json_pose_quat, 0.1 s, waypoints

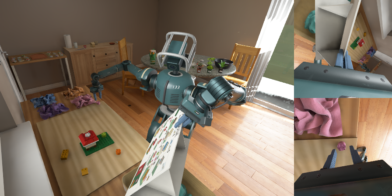R 222 -644 68, 0 0 -100, -100 6 0, 42. L 541 279 430, 13 -48 -87, 24 -83 50, 3. Base. Camera 1012 455 828, -71 -50 -50, -59 81 3
{"right": {"position": [0.222, -0.644, 0.068], "rotation": [0.001, -0.685, 0.729, 0.000], "gripper": 0.042}, "left": {"position": [0.541, 0.279, 0.430], "rotation": [0.256, 0.957, 0.132, 0.034], "gripper": 0.003}, "base": [0.000, 0.000, 0.000]}

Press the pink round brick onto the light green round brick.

{"right": {"position": [0.222, -0.643, 0.065], "rotation": [0.000, -0.680, 0.733, -0.001]}, "left": {"position": [0.541, 0.278, 0.430], "rotation": [0.258, 0.956, 0.132, 0.035], "gripper": 0.000}}
